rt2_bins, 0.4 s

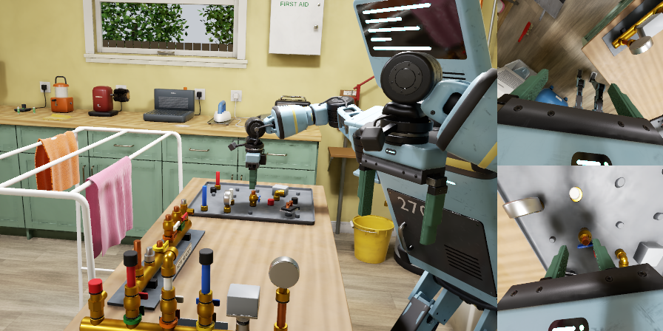R 191 -695 93, 0 1 -100, -59 -80 -1, 45. L 487 209 323, 0 0 -100, 0 -100 0, 110. Base. Camera 984 629 556, -49 -84 -25, -87 50 4

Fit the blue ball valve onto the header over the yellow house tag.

0 122 124 125 128 128 128 150 128 128 128 128 128 128 0 128 128 128
